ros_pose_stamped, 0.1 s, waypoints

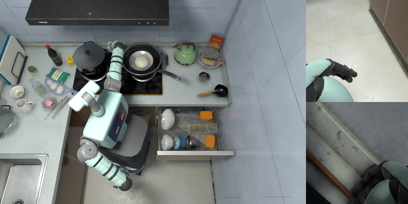R 324 -770 800, 4 1 -100, 26 -97 0, 3, tips 15 28 91, 15 50 91, 5 37 62. L -61 328 578, 62 -10 -78, 41 -80 43, 81, tips 13 10 103, 18 -89 104, 3 -89 105. Base. Camera -403 360 2390, 12 -41 -91, -96 -29 0
right_pose: {position: {x: 0.3238, y: -0.7696, z: 0.8003}, orientation: {x: -0.991, y: -0.131, z: -0.020, w: 0.002}}
right_gripper: {position: 0.0033}
right_thumb: {thumb_x: 0.0147, thumb_y: 0.0277, thumb_z: 0.0908}
right_index: {index_x: 0.0152, index_y: 0.0504, index_z: 0.0913}
right_middle: {middle_x: 0.0050, middle_y: 0.0368, middle_z: 0.0620}
left_pose: {position: {x: -0.0607, y: 0.3284, z: 0.5779}, orientation: {x: 0.901, y: 0.278, z: 0.297, w: 0.150}}
left_gripper: {position: 0.0806}
left_thumb: {thumb_x: 0.0127, thumb_y: 0.0103, thumb_z: 0.1033}
left_index: {index_x: 0.0178, index_y: -0.0890, index_z: 0.1043}
left_middle: {middle_x: 0.0034, middle_y: -0.0895, middle_z: 0.1053}
base: {forward: 0.0000, left: 0.0000, turn_left: 0.000}

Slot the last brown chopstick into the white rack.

right_pose: {position: {x: 0.3243, y: -0.7741, z: 0.7985}, orientation: {x: -0.992, y: -0.126, z: -0.019, w: 0.001}}
right_gripper: {position: 0.0024}
right_thumb: {thumb_x: 0.0146, thumb_y: 0.0278, thumb_z: 0.0909}
right_index: {index_x: 0.0152, index_y: 0.0504, index_z: 0.0918}
right_middle: {middle_x: 0.0050, middle_y: 0.0361, middle_z: 0.0616}
left_pose: {position: {x: -0.0607, y: 0.3280, z: 0.5779}, orientation: {x: 0.903, y: 0.276, z: 0.294, w: 0.150}}
base: {forward: 0.0000, left: 0.0002, turn_left: 0.001}
